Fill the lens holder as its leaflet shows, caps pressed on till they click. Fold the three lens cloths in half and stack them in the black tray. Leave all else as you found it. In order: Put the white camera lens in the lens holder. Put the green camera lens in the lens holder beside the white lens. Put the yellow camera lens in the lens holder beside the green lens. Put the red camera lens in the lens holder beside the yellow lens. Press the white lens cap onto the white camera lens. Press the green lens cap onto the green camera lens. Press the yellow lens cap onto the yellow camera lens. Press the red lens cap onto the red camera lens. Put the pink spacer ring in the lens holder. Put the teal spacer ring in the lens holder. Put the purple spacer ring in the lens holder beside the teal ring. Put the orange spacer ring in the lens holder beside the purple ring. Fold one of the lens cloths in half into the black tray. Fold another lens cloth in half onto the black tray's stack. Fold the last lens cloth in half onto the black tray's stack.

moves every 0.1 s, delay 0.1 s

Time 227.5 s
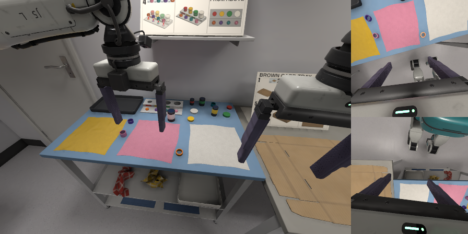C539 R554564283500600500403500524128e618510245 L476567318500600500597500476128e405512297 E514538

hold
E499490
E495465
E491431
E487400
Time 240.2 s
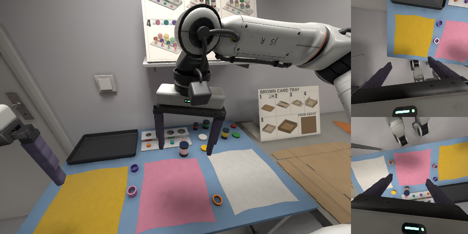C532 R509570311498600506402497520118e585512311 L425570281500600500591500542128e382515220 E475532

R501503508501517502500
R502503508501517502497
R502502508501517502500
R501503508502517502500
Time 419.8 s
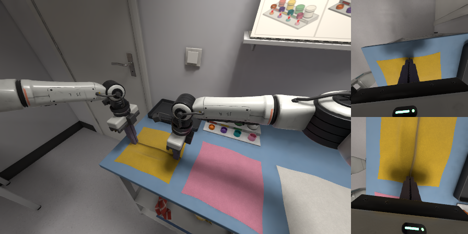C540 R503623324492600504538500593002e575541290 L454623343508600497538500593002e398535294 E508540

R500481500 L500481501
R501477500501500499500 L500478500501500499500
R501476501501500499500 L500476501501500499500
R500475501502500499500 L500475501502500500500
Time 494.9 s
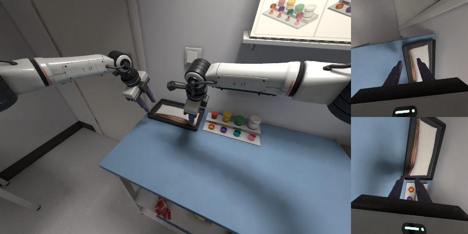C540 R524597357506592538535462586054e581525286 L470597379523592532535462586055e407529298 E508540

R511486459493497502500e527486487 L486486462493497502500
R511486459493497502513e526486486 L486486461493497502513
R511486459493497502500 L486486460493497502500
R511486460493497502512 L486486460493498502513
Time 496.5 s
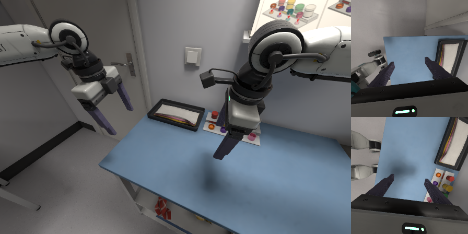C540 R536581312496599516526486595108e607517270 L454581335512599511527486595108e387520281 E508540

hold
hold
hold
hold
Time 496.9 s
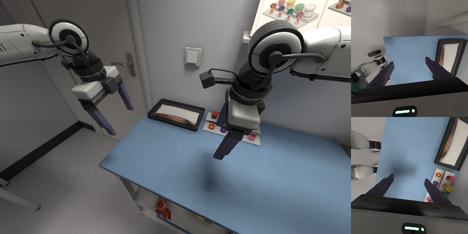C540 R536581312496599516526486595108e607517270 L454581335512599511527486595111e387520281 E508540

hold
hold
hold
hold
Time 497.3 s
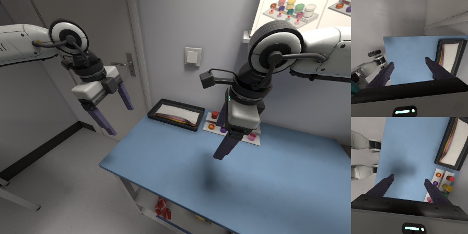C540 R536581312496599516526486595108e607517270 L454581335512599511527486595111e387520281 E508540

hold
hold
hold
hold
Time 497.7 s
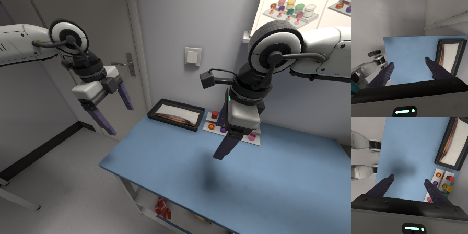C540 R536581312496599516526486595108e607517270 L454581335512599511527486595111e387520281 E508540

done
